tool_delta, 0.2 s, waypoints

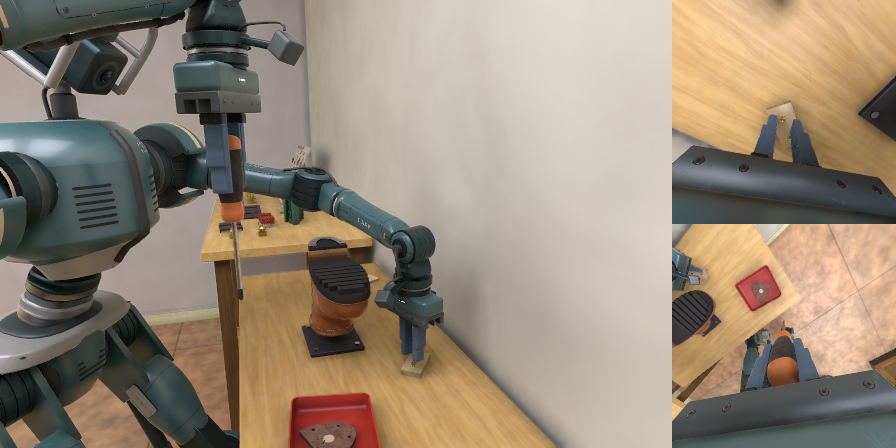R -122 62 493, 0 100 1, -20 1 -98, 27. L 129 427 747, 0 100 1, -54 0 84, 20. Base. Camera 469, -1 23 97, 100 3 0

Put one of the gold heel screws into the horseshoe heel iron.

R500500500500500499473 L499499513500500500500 B500500500
